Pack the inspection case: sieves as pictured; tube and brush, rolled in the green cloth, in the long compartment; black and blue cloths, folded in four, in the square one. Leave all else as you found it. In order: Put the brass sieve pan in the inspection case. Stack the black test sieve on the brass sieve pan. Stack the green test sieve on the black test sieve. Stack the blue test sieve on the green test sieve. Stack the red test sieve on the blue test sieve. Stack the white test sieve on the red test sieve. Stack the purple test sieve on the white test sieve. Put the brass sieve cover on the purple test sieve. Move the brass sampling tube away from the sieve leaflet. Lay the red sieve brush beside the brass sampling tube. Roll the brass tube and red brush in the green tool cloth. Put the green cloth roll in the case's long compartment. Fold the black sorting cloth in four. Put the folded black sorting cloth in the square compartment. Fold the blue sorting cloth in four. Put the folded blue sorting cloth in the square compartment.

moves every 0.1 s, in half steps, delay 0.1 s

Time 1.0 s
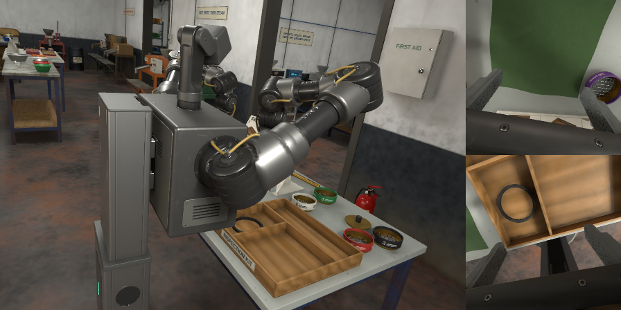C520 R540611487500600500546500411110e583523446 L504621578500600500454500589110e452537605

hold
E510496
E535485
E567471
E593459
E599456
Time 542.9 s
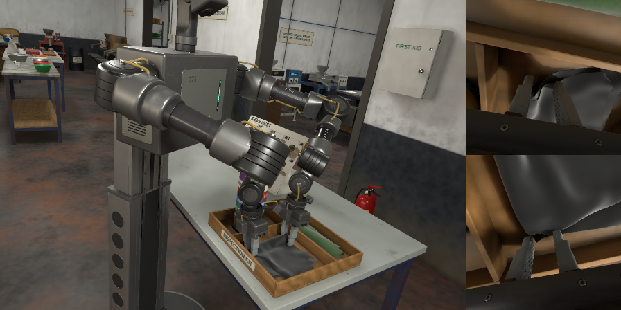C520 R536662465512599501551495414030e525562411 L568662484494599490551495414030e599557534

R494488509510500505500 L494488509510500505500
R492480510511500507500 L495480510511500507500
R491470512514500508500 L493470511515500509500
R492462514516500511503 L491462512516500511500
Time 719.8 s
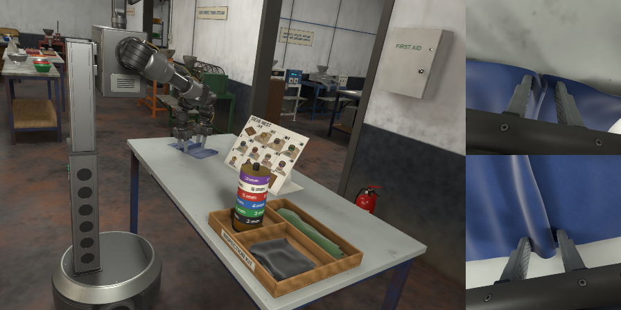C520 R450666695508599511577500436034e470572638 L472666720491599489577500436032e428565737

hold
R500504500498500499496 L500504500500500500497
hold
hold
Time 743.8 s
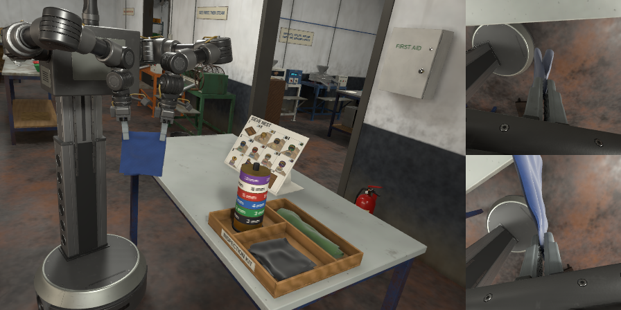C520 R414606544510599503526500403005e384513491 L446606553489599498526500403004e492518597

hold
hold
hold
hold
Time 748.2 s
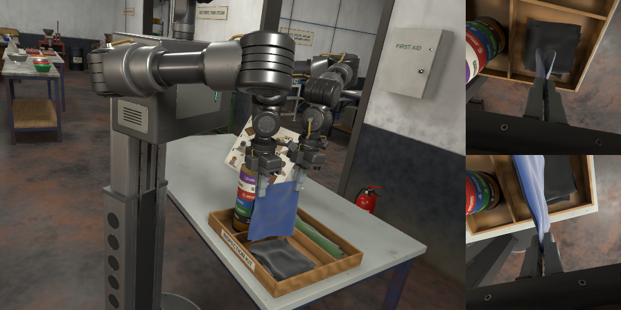C520 R535606455508600505550500413005e518513396 L564606472490599495550501413004e596518526

R495498496 L495498496
hold
hold
hold
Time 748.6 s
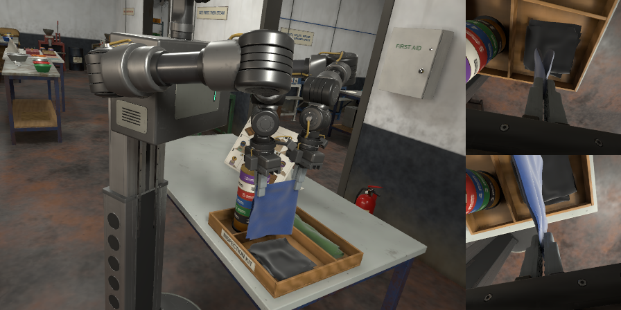C520 R535606455509599505550500413005e519513396 L563606472490599495550500413004e596518527

hold
L498500501
hold
hold
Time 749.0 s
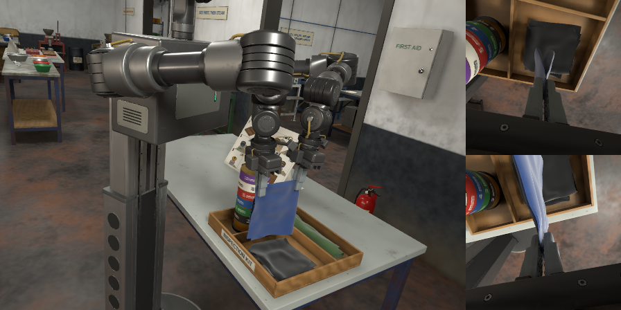C520 R535606455509599505550500413005e519513396 L563606472490599495550500413004e596518527

hold
B500500500
hold
hold
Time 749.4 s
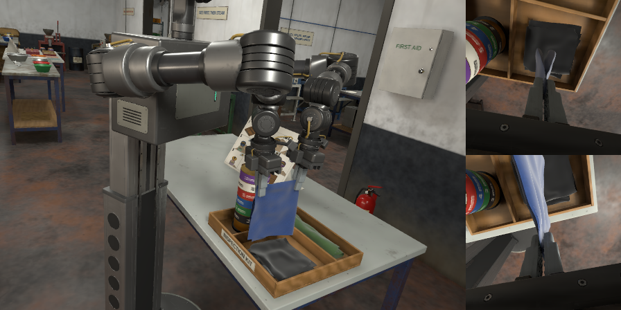C520 R535606455509599505550500413005e519513396 L563606472490599495550500413004e596518527

hold
hold
hold
hold
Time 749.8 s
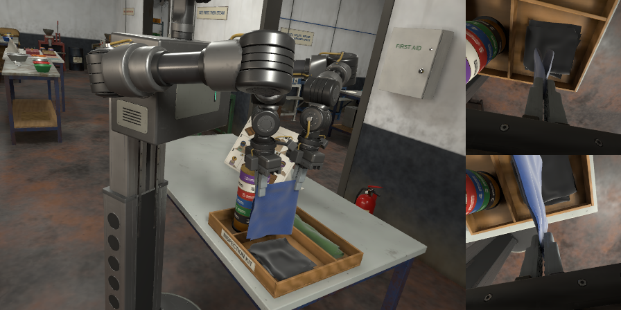C520 R535606455509599505550500413005e519513396 L563606472490599495550500413004e596518527

hold
hold
R504502495500498500500 L504502495499498498500
R512504488 L512504488499496498500
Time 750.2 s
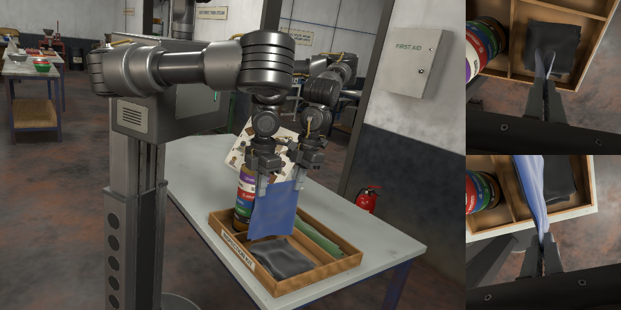C520 R535606455509599505550500413005e519513396 L564606472491599495550500413004e596518527

R519506481499498498500 L520506483
R526508477 L526508477499498498500
R533512470496498498500 L533512470496500498500
R538514463 L538514463496500498500
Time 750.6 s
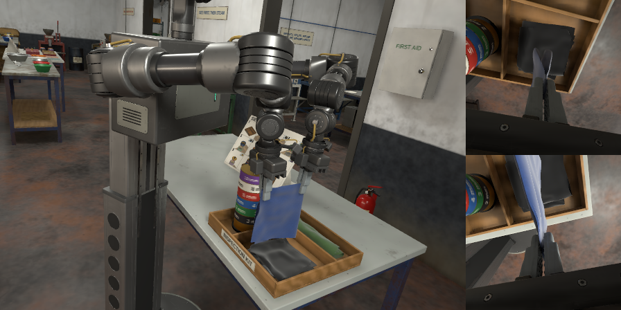C520 R540607450509599504551499414005e518515394 L568608467492599494551499414004e596520525

R542514458496498498500 L542514461496500498500
R544514457496500498500 L544514457496500498500
R546514456495500496500 L545514454495500496500
R545514454495500496500 L545514454495500496500
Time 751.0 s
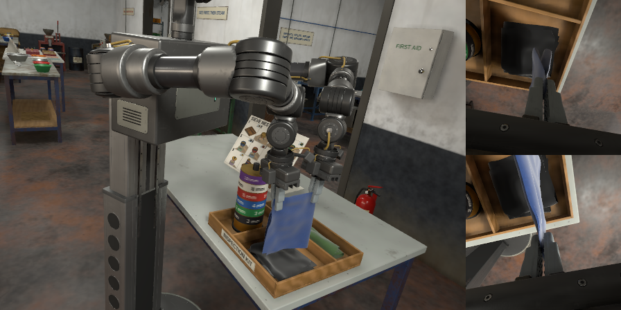C520 R547610443510599502551497414005e517517391 L576610460492599492551497414004e595522523

R545512454495500496500e495502491 L546512456495498496500
R545512454495500496500e497500495 L545512454493498497500
R546510453495500496500 L545512451493500497500
R544510452493500497500 L545512454495500496500
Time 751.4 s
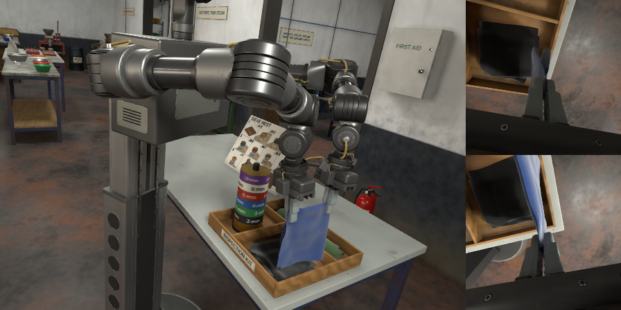C520 R557613433513599499551492415005e516518389 L586613450495599488552492415004e593524516

R544512452493500497500 L544510452494500494500
R542512453492500495500 L542510453492500495500
R540516454494500494500 L540514454492500495500
R539520457491500494500 L540522454491500494500e486514469
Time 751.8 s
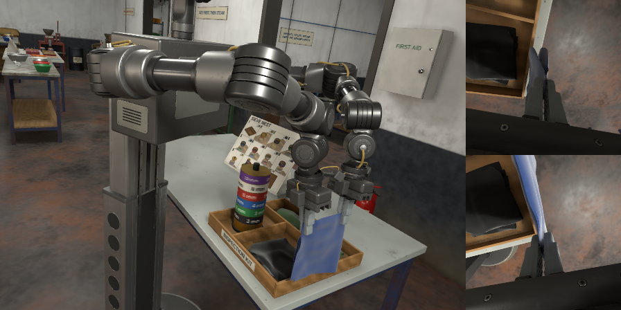C520 R565615425515599495551488415005e516519389 L593615442497599485551488415004e591526511

R537528457489500493500 L537530457490500492500
R532536460489500493500 L532536460489500493500
R521548473491500494500 L521546473490500495500
R508554490e509532511 L508554490
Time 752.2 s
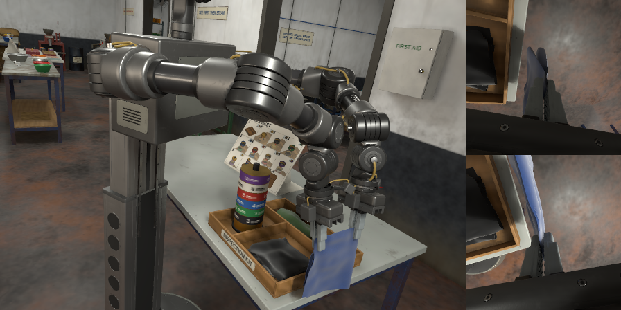C520 R571621417518598489550481416005e517523390 L600621434501598479551481416004e588530505

R496554509e509536511 L496556509
R487548524e509534511 L485552525
R476538541e508530514 L476536538
R469528549 L469528549
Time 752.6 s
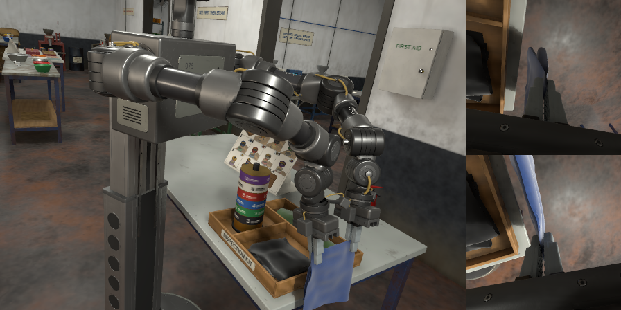C520 R570632420519597488550480416005e519532393 L598633437502597477550480416004e589539508

R468516552 L468514552
R467516553 L466518556
R467518553 L467518553
R468518552 L468518552
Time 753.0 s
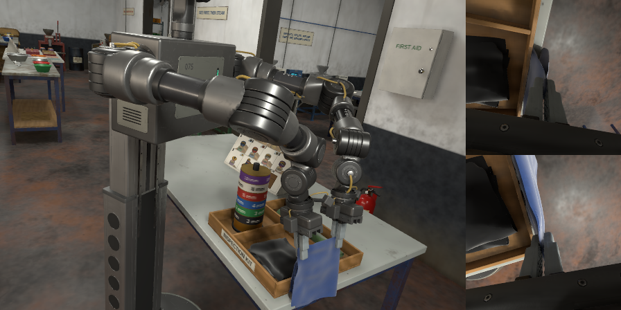C520 R564635429520597488550479416005e520534395 L593636446502597477550479416004e593540516

R470520554e515514533 L468520552
R468520555 L468520552
R467522553 L468522555e511510540
R466524551 L470524554e509510537
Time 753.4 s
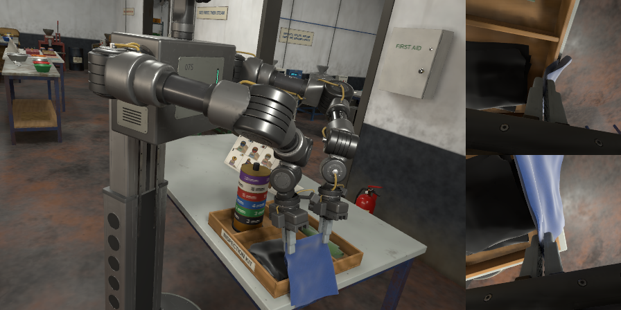C520 R558639439520597488550479416005e523537401 L587639456502597477550479416004e595542524

R469526549502500503500 L467528550504500502500
R469530549505500504500 L469530549
R471532548505500504500 L471532548505500504500
R471534548505500501500 L473534547505500504500
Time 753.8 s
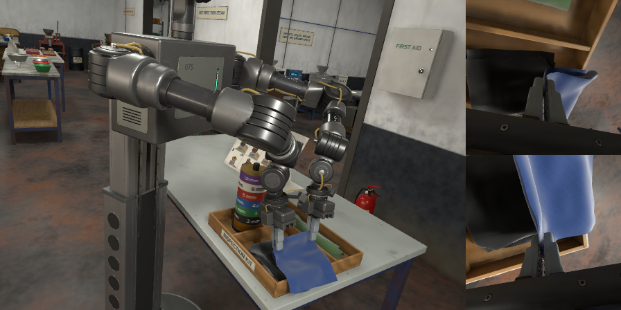C520 R552646450518598490550482415005e525544408 L580646467500598479551482416004e597546532

R472534545507500503500 L472534545507500503500
R474532542507500503500 L475532543507500503500
R477528535505498504500 L476528538507500503500
R479524531505498504500e502518518 L481524530507500503500
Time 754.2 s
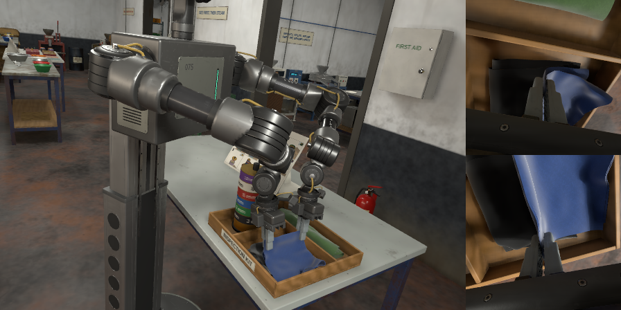C520 R547651458516599494551486415005e525550411 L576651475498598483551486415004e597550535

R487516524504500502500 L486518523
R490512518504500502500 L491512515504500502500
R494506509503500501500 L494506509
hold
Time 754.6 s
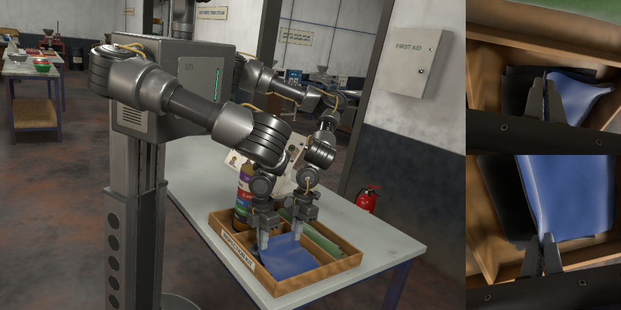C520 R544655462514599496551489415005e525553414 L573655479497599486551489415004e596552536

hold
R500500500
hold
L498500501
R498502501 L498502504
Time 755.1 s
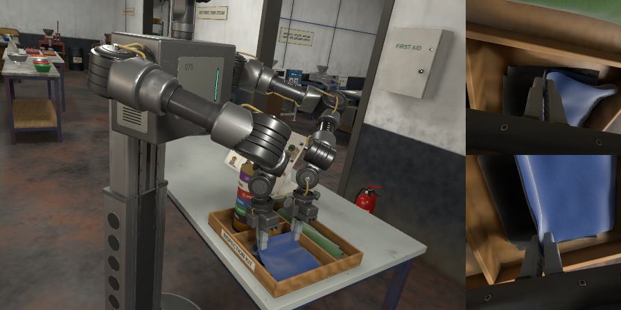C520 R544655462514599497551490415005e525553414 L573655479496599486551490415004e596553536

R498504504 L496504505
R495506508503498501500 L495506508501498502500
R494506509 L494506509502498503500
R494506509504498500500 L493508511502498503500
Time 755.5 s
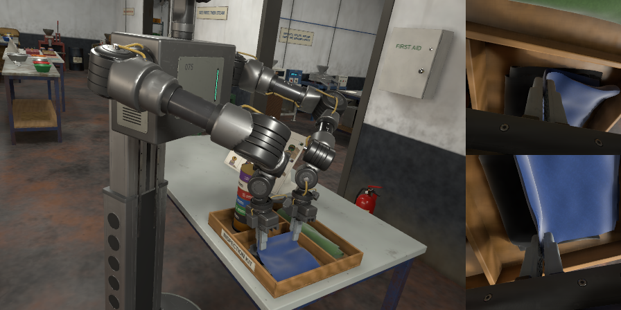C520 R544656463514599498552491415005e525554414 L572656481495599486552491415004e596553537

R493508511504498500500 L494508513502498503500
R493510511507498500500 L492508514503498505500e500502504
R491510512507498500500 L492508514501500506500e500500504
R493508511506498499500 L491508512501500506500
